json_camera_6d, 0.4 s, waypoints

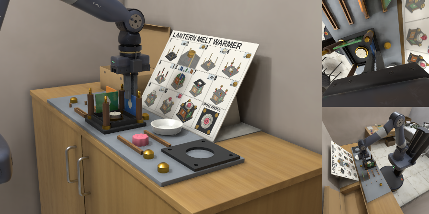R -92 -38 1232, -1 96 28, 84 -14 53, 8. Base. Camera 414, 1 -96 -29
{"arm": {"position": [-0.092, -0.038, 1.232], "rotation": [-0.546, -0.235, 0.804, 0.838, -0.144, 0.527], "gripper": 0.008}, "base": [0.000, 0.000, 0.000]}

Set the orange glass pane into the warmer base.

{"arm": {"position": [-0.108, -0.090, 1.243], "rotation": [-0.546, -0.233, 0.805, 0.838, -0.152, 0.524], "gripper": 0.020}, "base": [0.000, 0.000, 0.000]}
